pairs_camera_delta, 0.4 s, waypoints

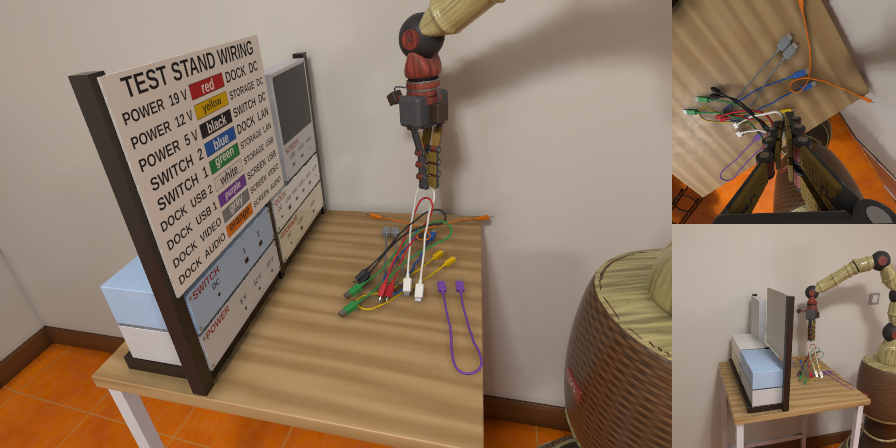R 190 -93 889, 13 89 44, 77 -37 52, 3. Base. Camera 549, -10 -87 -48

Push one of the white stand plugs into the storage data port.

position x=+0 y=-8 z=+0 rotation rx=+0.1 ry=+0.1 rz=-0.1 grip=-3 | base forward=+1 left=+0 turn_left=+0.0
